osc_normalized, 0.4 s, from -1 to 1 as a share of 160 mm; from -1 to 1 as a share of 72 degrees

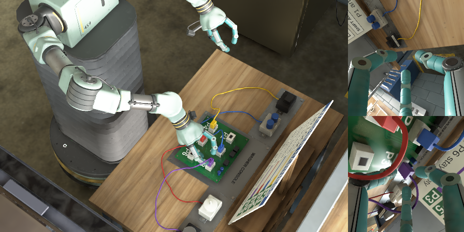R 711 -169 74, 62 0 -79, 79 2 62, 36, tips 0 -25 147, 22 13 147, -22 14 147. L 557 188 198, 62 -2 -78, -78 -1 -62, 35, tips 0 26 147, 22 -13 147, -21 -13 147. Base. Camera 1160 -918 1701, -33 42 -84, 81 58 -2

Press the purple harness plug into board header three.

[-0.191, 0.001, 0.377, 0.000, 0.000, 0.000, 0.52, 0.000, 0.000, 0.000, 0.000, 0.000, 0.000, 0.006, -0.012, 0.001, -0.002, -0.001, 0.001, 0.000, 0.000, 0.000, 0.52, 0.000, 0.000, 0.000, 0.000, 0.000, 0.000, 0.000, 0.000, 0.000, 0.000, 0.000, 0.000]
